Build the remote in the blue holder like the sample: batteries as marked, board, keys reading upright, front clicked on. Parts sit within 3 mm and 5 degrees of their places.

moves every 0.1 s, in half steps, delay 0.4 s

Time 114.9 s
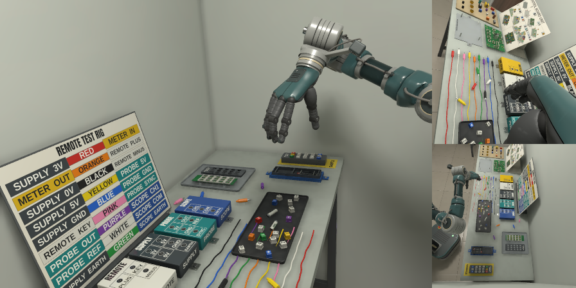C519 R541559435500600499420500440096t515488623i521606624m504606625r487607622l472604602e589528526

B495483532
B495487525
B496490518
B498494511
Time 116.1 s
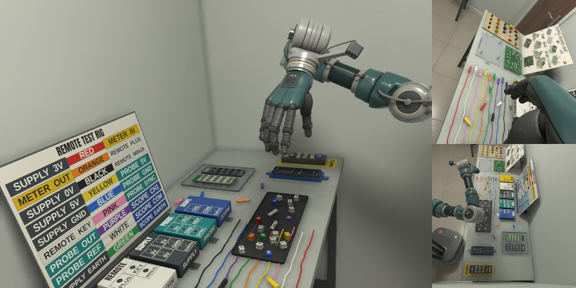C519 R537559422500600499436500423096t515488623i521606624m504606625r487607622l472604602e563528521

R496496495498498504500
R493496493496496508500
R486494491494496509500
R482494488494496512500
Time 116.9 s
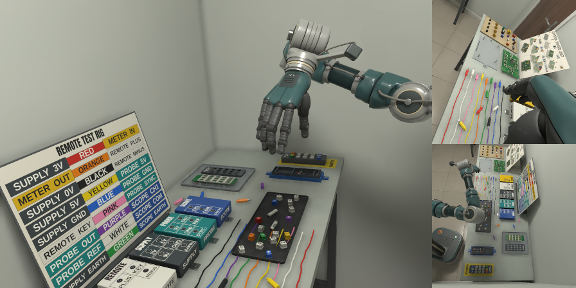C519 R534559420496600497438495422096t515488623i521606624m504606625r487607622l472604602e562529521

R466484480489490525500e494518502
R465482478490490527500
R464480477491488531500
R464478477490486534500e493520500
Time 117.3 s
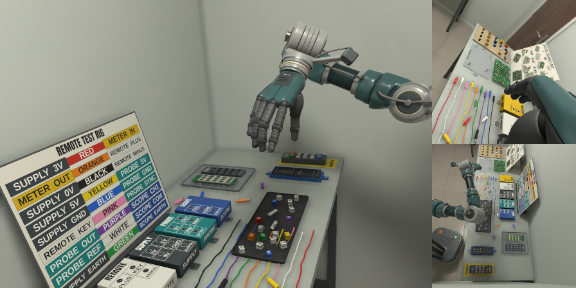C519 R529557417485598491442484420096t515488623i521606624m504606625r487607622l472604602e562530521

R464474477490484537500e494522502
R465472476489484540500e493524500
R467470475492484543500e490526500
R470470475494482546500e490526500
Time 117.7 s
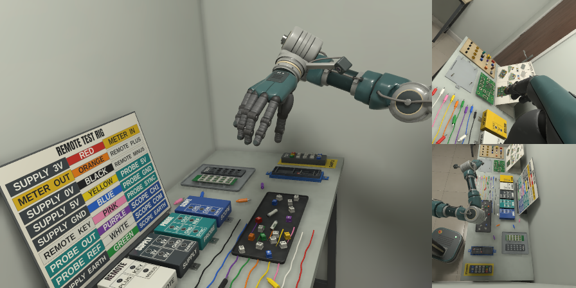C519 R520553413468593483452469418096t515488623i521606624m504606625r487607622l472604602e561532521

R474468474493480549500e491526501
R479470474495478551500e492524499
R486468473497476554500e493524500
R493472473498474556500e492528499
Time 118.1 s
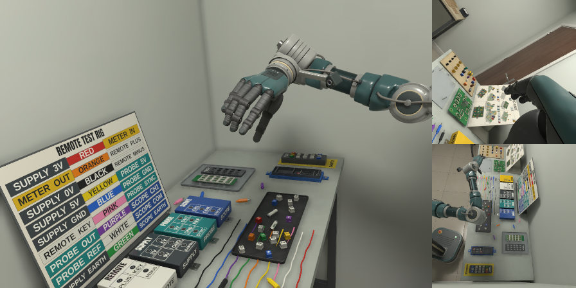C519 R512548408447580473472453416096t515488623i521606624m504606625r487607622l472604602e560535521

R500476473500472559500e492530499
R507480473503472562500e492528499
R517488473504470564500e492526496
R527496473505468565500e493526497
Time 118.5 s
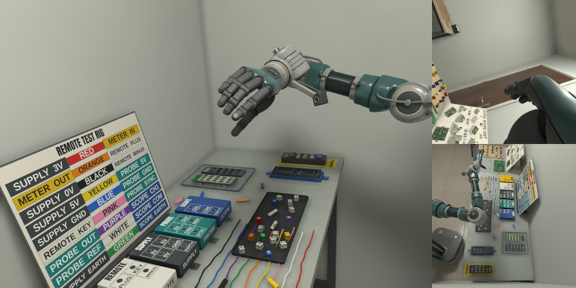C519 R506541402428557461503446416096t515488623i521606624m504606625r487607622l472604602e558539520

R536506474509466567500
R542518477513466569500
R549532479516464570500
R556548482517460569500
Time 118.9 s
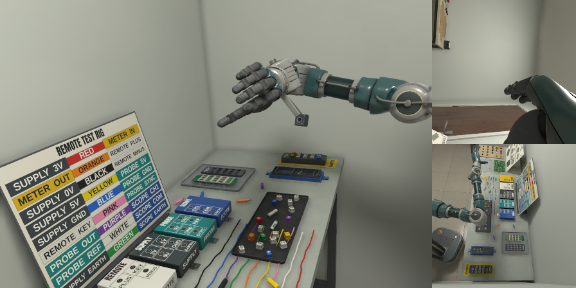C519 R506536396419525447540457419096t515488623i521606624m504606625r487607622l472604602e556544520

R559562487520458569500e494528495
R563580492523454570500
R564592501526452567500
R560600511528450563500
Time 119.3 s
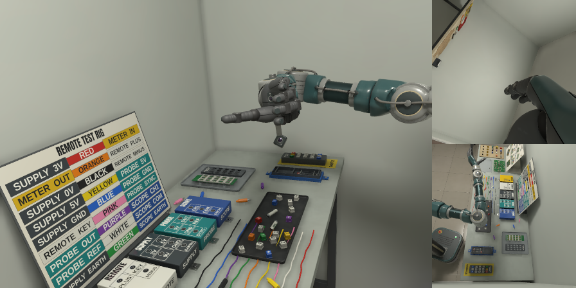C519 R514538391430493429571490430096t515488623i521606624m504606625r487607622l472604602e555549520

R551584523529452553500e494538495
R529544533526460536500e495544494
R503484542522474514500e497548492
R481436553517492493500e497550490
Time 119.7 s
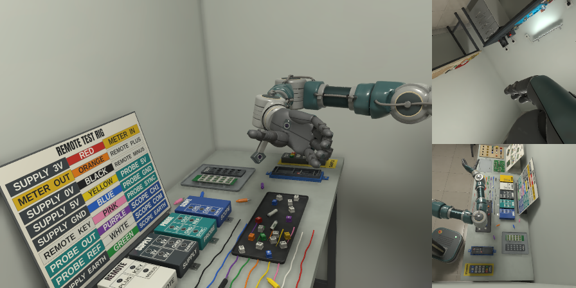C519 R527553389462479410582537457096t515488623i521606624m504606625r487607622l472604602e554555519

R466414566516504481500e500544493
R460416581515512477500e500548490
R457422595516518474500e501546492
R455434609517524468500e503548490
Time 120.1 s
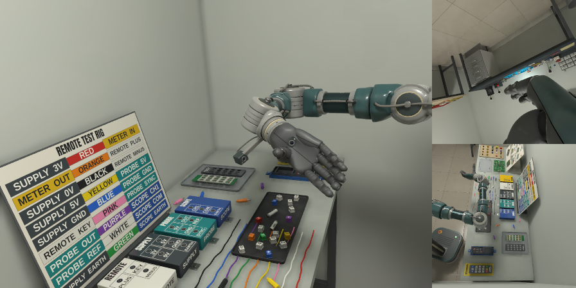C519 R534563395493489401577563488096t515488623i521606624m504606625r487607622l472604602e553563518

R455448623517530466500e505548489
R456464638516534461500e506548488
R460482650517536456500e509550489
R471498659511536447500e508556484
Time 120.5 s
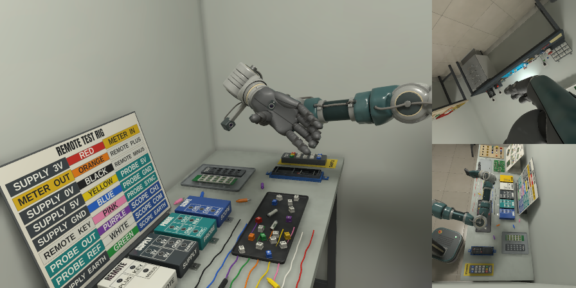C519 R526548410487502401584554490096t515488623i521606624m504606625r487607622l472604602e553572516

R487510647496530439500e507574465
R509512602471512439500e504592433
R525504541449490450500e498594401
R534492495439474463500e493584377
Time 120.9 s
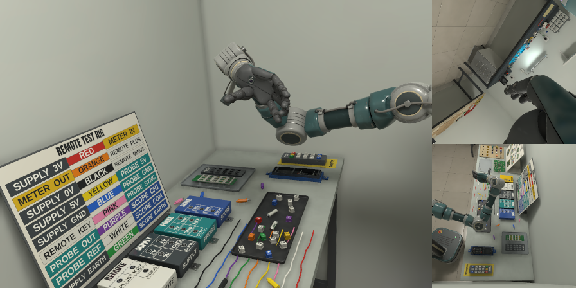C519 R516543437469519407591533476096t515488623i521606624m504606625r487607622l472604602e555581514

R540482476437466471500e490566359
R541474471440460474500e489546348
R544470468443454479500e493524340
R544466466446448482500e498504336
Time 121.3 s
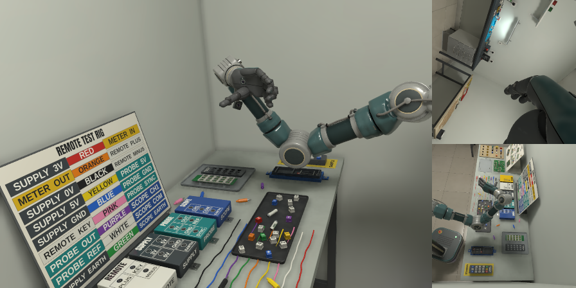C519 R516545459468518407594493467096t515488623i521606624m504606625r487607622l472604602e555598502

R547462466447444489500e504484334
R549458469446442497500e511468337
R553460481433444509500e523458343
R550472504405454519500e536460358
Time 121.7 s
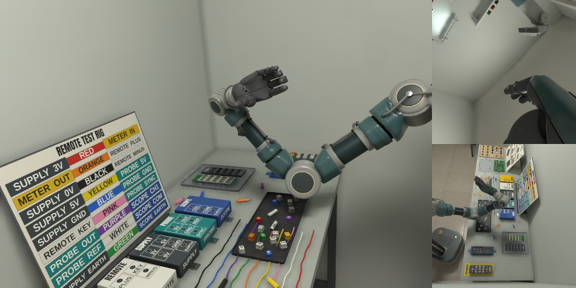C519 R524540453494481402595468500096t515488623i521606624m504606625r487607622l472604602e553608473

R538494532380470518500e546470383
R520518552369482506500e549484411
R504538561371488492500e547492432
R490554559377490480500e548496443
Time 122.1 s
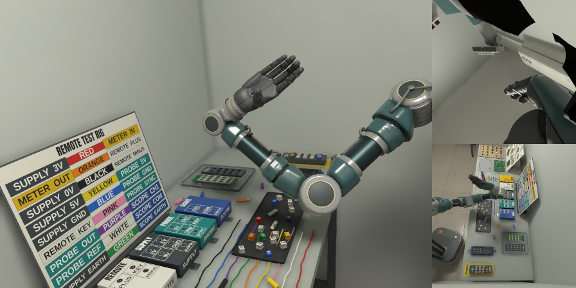C519 R534531448529445421584476548096t515488623i521606624m504606625r487607622l472604602e556603440

R483568552382488469500e547494449
R474582543386484461500e548492451
R468594531391480455500e548490451
R462602520397478449500e545484453
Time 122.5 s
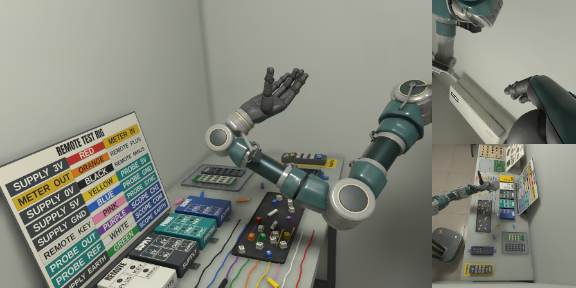C519 R540532458542409493575530558096t515488623i521606624m504606625r487607622l472604602e565599419

R461604514402476445500e540476456
R462602512403478444500e527458459
R468588518407484446500e508434463
R481562526420494454500e488414469
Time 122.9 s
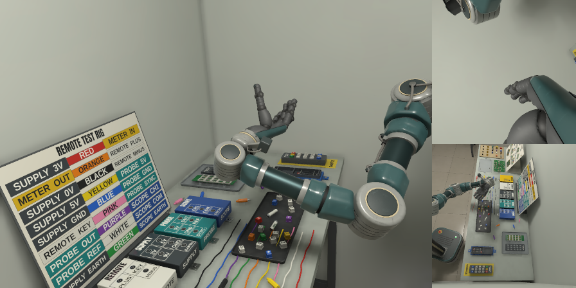C519 R533549470517426565581548533096t515488623i521606624m504606625r487607622l472604602e575598409

R493538532436500462500e473404480
R499530530445504468500e466402490
R504528522447502471500e472406495
R504530512449500473500e476410500
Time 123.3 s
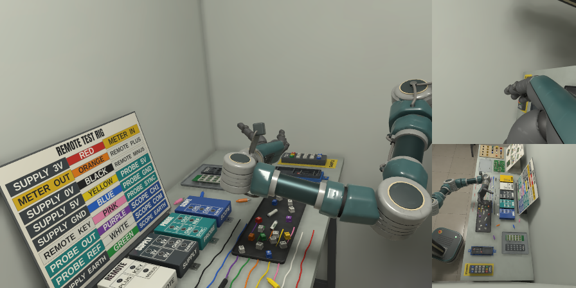C519 R524571474487483598593532518096t515488623i521606624m504606625r487607622l472604602e581590400

R506532501451496476500e478408504
R504532492451494476500e485412506
R504530485452490478500e485418511
R505526479453488479500e489420513
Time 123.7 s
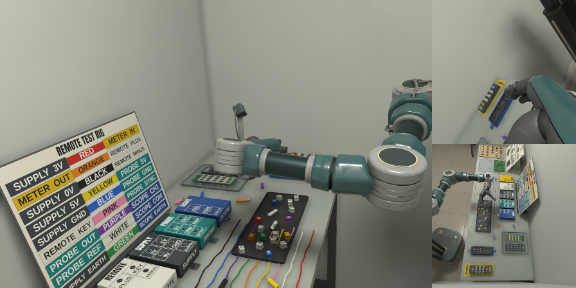C519 R523581479489527596599515507096t515488623i521606624m504606625r487607622l472604602e576571397

R505528472456488480500e493426515
R505522467458486483500e497424517
R505520462460486485500e497430520
R505516459461484486500e500434520
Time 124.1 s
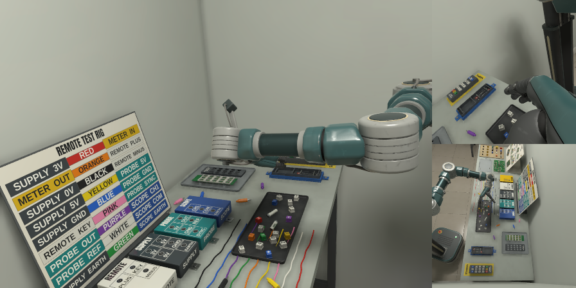C519 R523589477493559580600501509096t515488623i521606624m504606625r487607622l472604602e573554398

R506514457462484488500e498440521
R506510457465484488500e501444522
R506506457466484490500e501450522
R506504457469484491500e504454522
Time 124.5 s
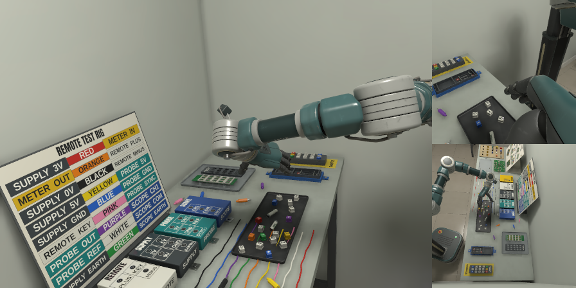C519 R524595470495581559598493519096t515488623i521606624m504606625r487607622l472604602e573538401

R506500457471484494500e504454522
R507498458474484494500e504460519
R508496463477486495500e503466518
R507498465478486494500e501472519
